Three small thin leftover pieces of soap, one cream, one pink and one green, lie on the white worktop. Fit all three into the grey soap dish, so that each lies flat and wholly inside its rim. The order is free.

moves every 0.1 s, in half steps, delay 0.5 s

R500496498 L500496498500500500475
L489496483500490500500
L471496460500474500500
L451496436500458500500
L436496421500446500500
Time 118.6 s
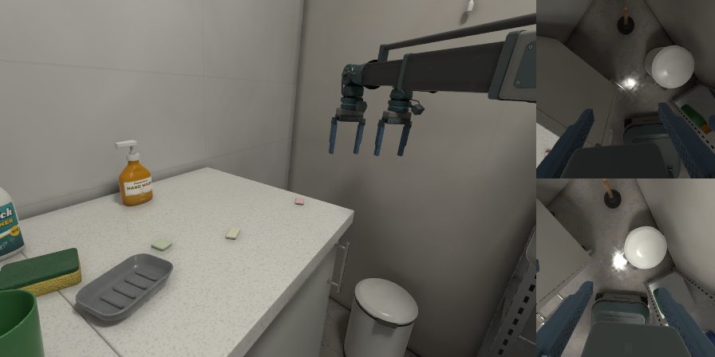C519 R608550475500600500598500518080e619487451 L567550472500600500598500520080e573487447

L428496412500440500500
L429496408500440500500
L428496410500440500500
L428496410500440500500
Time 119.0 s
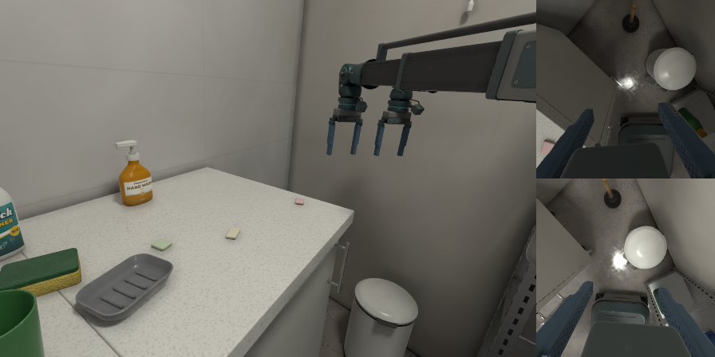C519 R608550475500600500598500518080e618487451 L563550467500600500595500532078e570487444

L428496410500440502500
R502496498 L428496410498440502500
L436496419498444500500
L445496432500454500500
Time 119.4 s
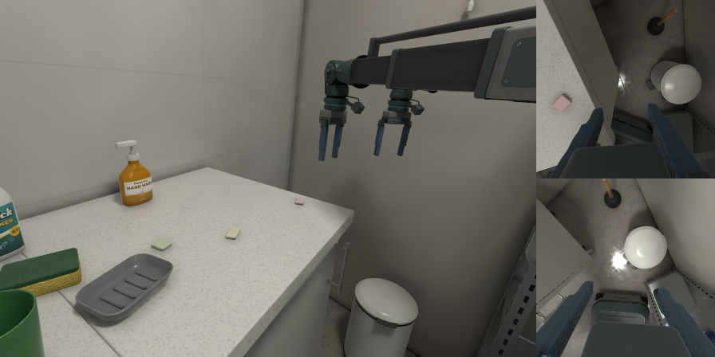C519 R608550475500600500598500518080e618487451 L548550448501600500572499569055e558487426

L465496455500470500500
L487496481
L498496496500498502500
hold
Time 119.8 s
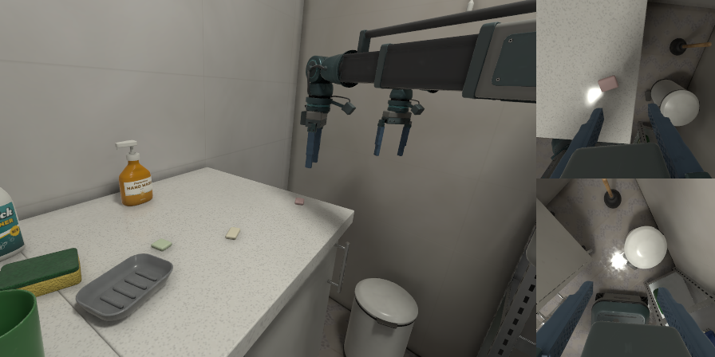C519 R608550475500600500598500518080e618487451 L532550429500600500534500594055e546487409

L502496498
R500500498 L502502498
R502514498e500518502 L502514498e500518502
R502530498e500534502 L502530498e500534502
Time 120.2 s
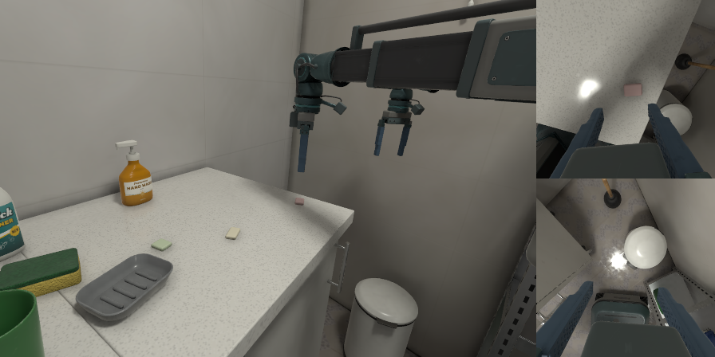C519 R608550475500600500598500518080e619487451 L526550422501600500516500599055e539487400

R502544500e500542502 L502544500e500542504
R500554500e500546502 L502554500e498546504
R500554498e500544500 L502554498e498544502
R502552496e500544500 L502552498e498544502
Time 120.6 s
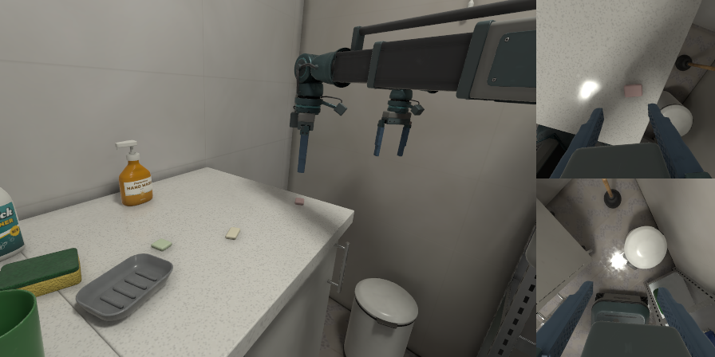C519 R608551475500600500598500518080e618487451 L526551421500600500517500599055e539487400

R502552498e500544500 L500552498e498544502
R502548500e500544502 L500548498e498544502
R502534498e500538502 L500534498e498538502
R502516498e500520500 L502516498e500520502
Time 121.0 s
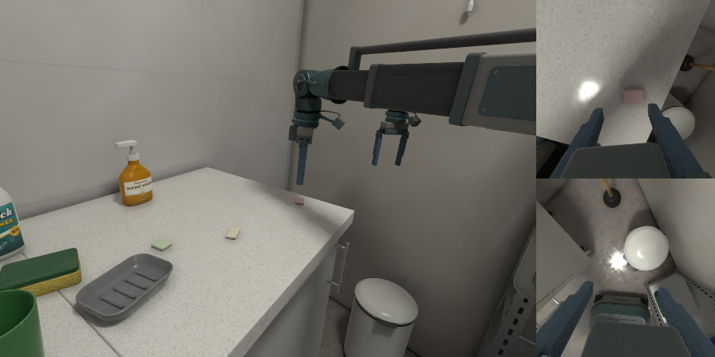C519 R608559475500600500598500518080e618496451 L526559422500600500517500599055e539496400

hold
hold
hold
hold
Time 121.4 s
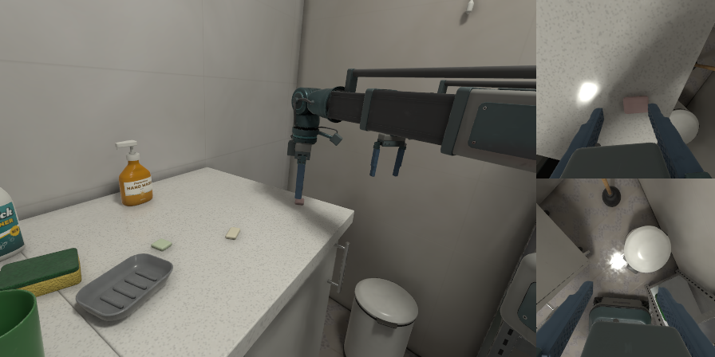C519 R608570475500600500598500518080e618506451 L526570422500600500517500599055e539506400

R500496498 L503496514
L502496526500502500500
L503496520
hold
hold
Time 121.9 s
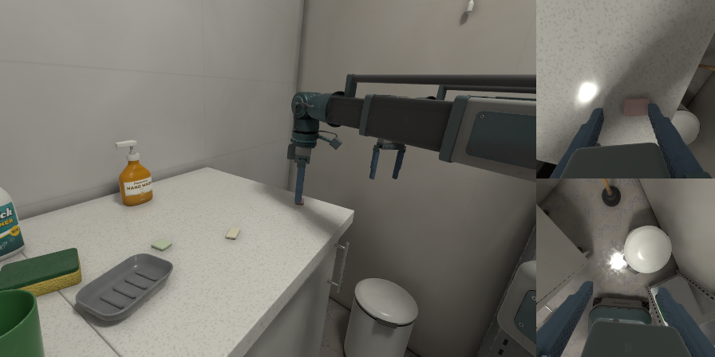C519 R608571475500600500598500518080e619508451 L526571422500600500517500599055e539508400

hold
hold
hold
hold
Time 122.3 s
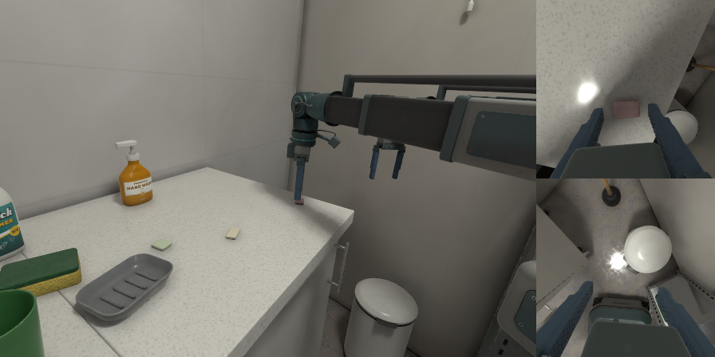C519 R608571475500600500598500518080e618508451 L526571425500600500517500598055e539508404

hold
R502498498 L500498500
R502502498 L502502500
R502504498 L502504498
R502504500 L502504498
R500504498 L500504498
R500506498 L500506498
R500506498 L502506498
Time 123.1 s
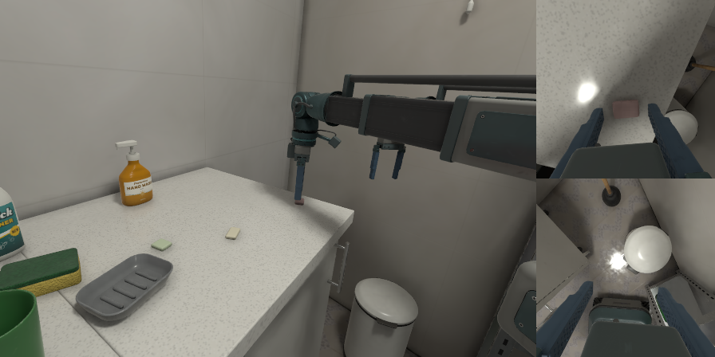C519 R608571475500600500598500518080e618508451 L526571425500600500517500598055e539508404

R502506500 L502506498
R502504498 L502504498
R502504498 L500504500
R500504498 L500504500
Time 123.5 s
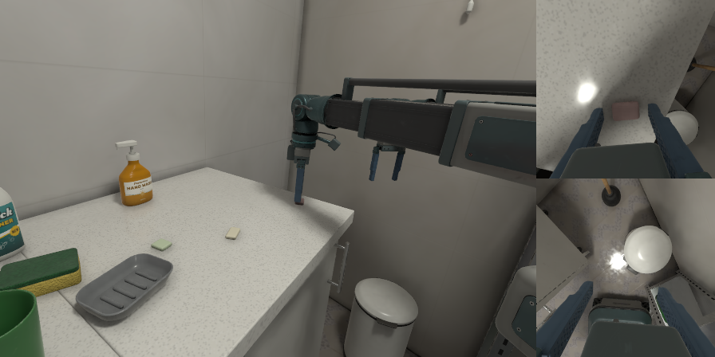C519 R608573475500600500598500518080e618510451 L526573425500600500517500598055e539510404

R500502498 L502502498
R502500498 L502500498
R502500498 L502500498
hold
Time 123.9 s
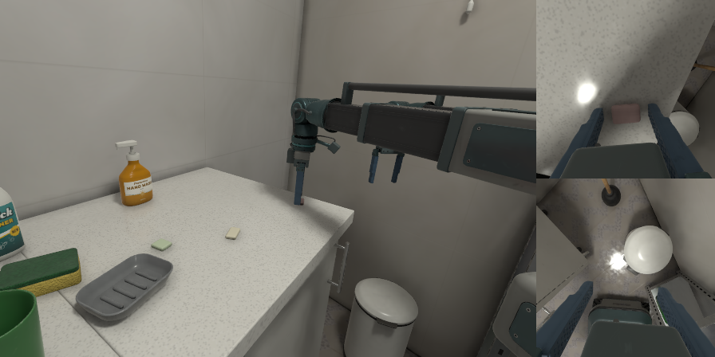C519 R608575475500600500598500518080e618512451 L526575425500600500518500598055e539512404

hold
hold
L500496498500500500477
hold
